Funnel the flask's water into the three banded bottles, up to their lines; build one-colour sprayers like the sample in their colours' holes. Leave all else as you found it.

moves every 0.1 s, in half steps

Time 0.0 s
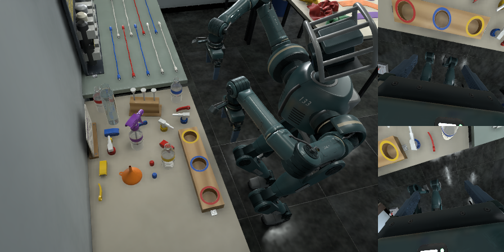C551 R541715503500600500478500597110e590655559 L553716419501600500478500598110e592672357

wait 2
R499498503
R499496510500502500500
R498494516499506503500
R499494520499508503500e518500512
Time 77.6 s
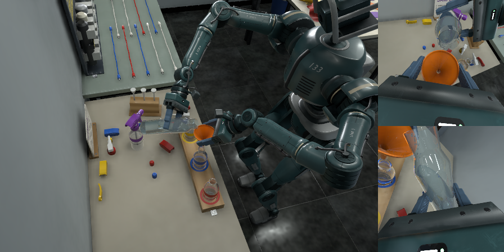C551 R498713411481554418452422460055e542654517 L525714408429568519525500597079e609656341

R501498502
hold
hold
hold
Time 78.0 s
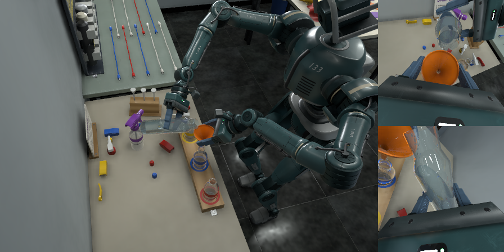C551 R498713412481554418452422460055e542654518 L525714408429568519525500597079e609656341

hold
hold
hold
hold
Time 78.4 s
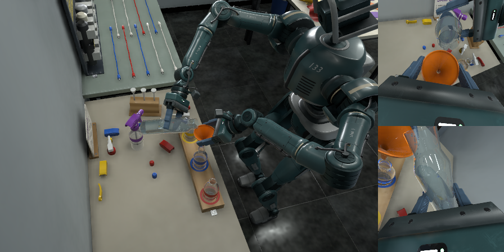C551 R498713412481554418452422460055e542654518 L525714408429568519525500597079e609656341

R504510499501500504500 L497508499
R507520500500500507500 L496518501
R504530499501500509500 L496534501498500501500
R498532501502500511500 L496542501
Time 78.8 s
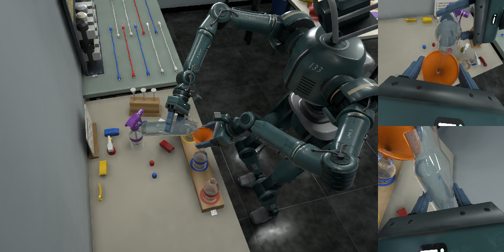C551 R499718411478553418456420460055e542656517 L525719408429568518525500597079e608659342

R500534500502500511500 L498546501
R498532501502500511500 L500544500
R499526503503498508500 L500534500
R498520501502500506500 L501520502
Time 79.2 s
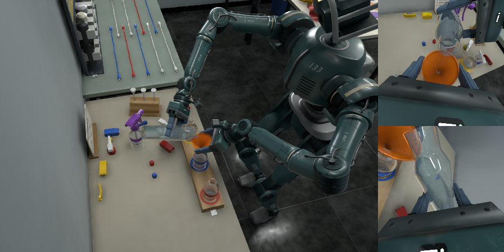C551 R499724412476553419460418459055e541660517 L524727408429568518525501597079e606665342

R500512500502500506500 L501508502
R500506500
hold
hold
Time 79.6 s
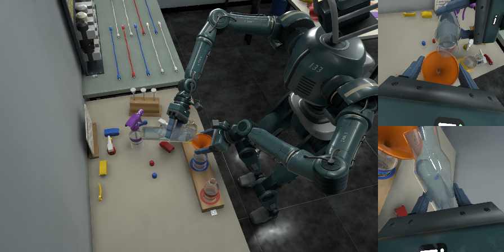C551 R499726411475553419462418458055e541661516 L524728408429568518525501597079e606666342

R501498502
hold
hold
hold
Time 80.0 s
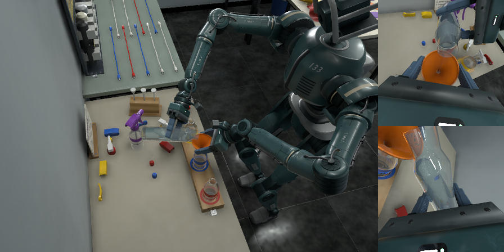C551 R499726412475553419462418458055e541661516 L524728408429568518525501597079e606666342

hold
hold
hold
hold
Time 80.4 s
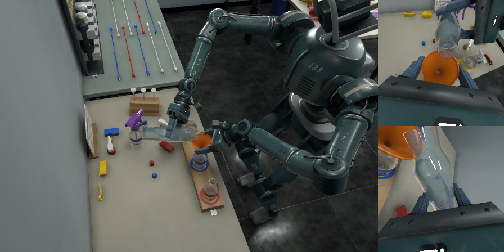C551 R499726412475553419462418458055e541661516 L524728408429568518525501597079e606666342

R498496501501500504500
R498492501502500511500
R498488501503500515500
R499486498505500518500
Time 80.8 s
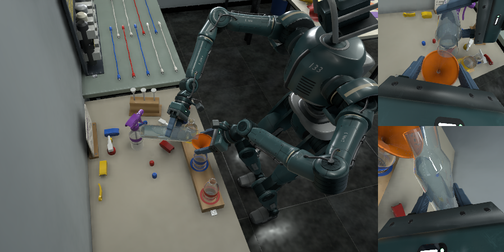C551 R498725412471552420467416457055e541659516 L524728408429568518525501597079e606666342

R497486499506500520500
R500484500505500518500
R501488502504500514500
R500492500
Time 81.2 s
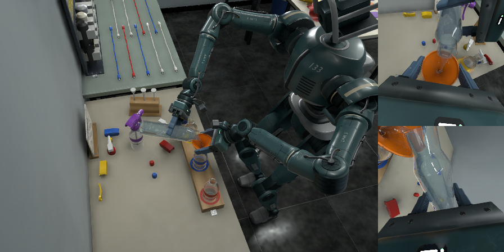C551 R498723412465551422477414454055e542653513 L524728408429568518525501597079e606666342

R500496500501500504500
hold
R500498500499500503500
R500496500
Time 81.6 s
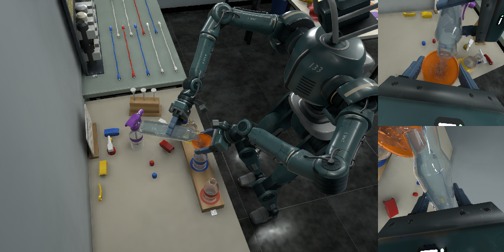C551 R498722412464550422479414454055e543652512 L524728408429568518525501597079e606666342

R500496500501500502500
hold
R501498502499500503500
R501498502499500503500
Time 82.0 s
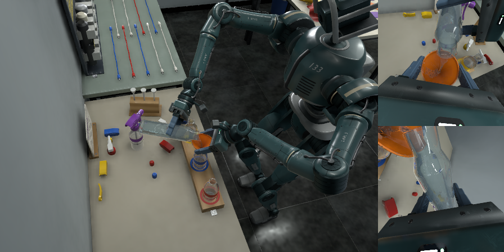C551 R498722412463550422480414454055e543652512 L524728408429568518525501597079e606666342

hold
R500496500502500503500
hold
hold
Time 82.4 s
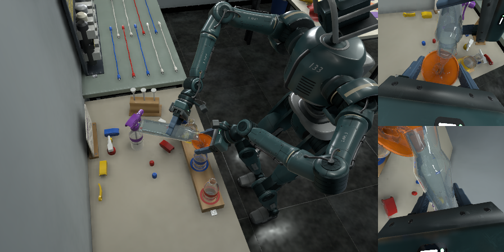C551 R498722412463551422481414453055e543651512 L524728408429568518525501597079e606666342

hold
hold
R502496499499500503500
hold
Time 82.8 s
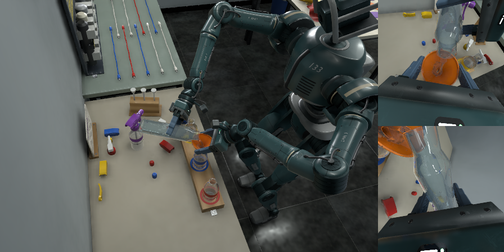C551 R498722412462550422482414453055e543651512 L524728408429568518525501597079e606666342

R500498500
hold
hold
hold
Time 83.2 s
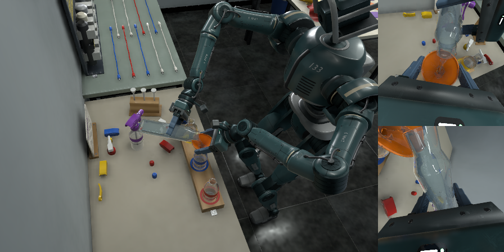C551 R498722412462550422482414453055e543651512 L524728408429568518525501597079e606666342

hold
R501500502499500498500
hold
R500500500499500498500
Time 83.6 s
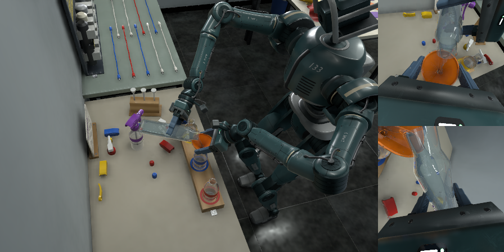C551 R498722412463550422481414454055e543651512 L524728408429568518525501597079e606666342

hold
hold
hold
hold
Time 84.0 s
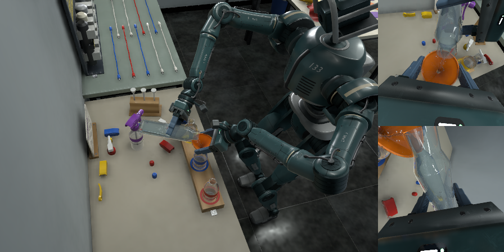C551 R498722412463550422480414454055e543652512 L524728408429568518525501597079e606666342

hold
R501498502501500502500
R501496502501500504500
R500496500501500504500
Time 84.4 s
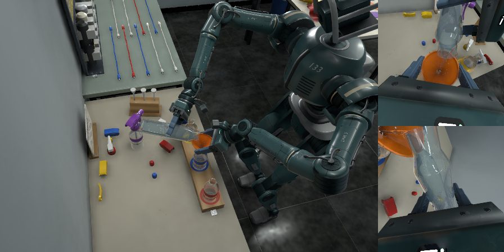C551 R498722412462550422481413454055e543651512 L524728408429568518525501597079e606666342

hold
hold
hold
hold
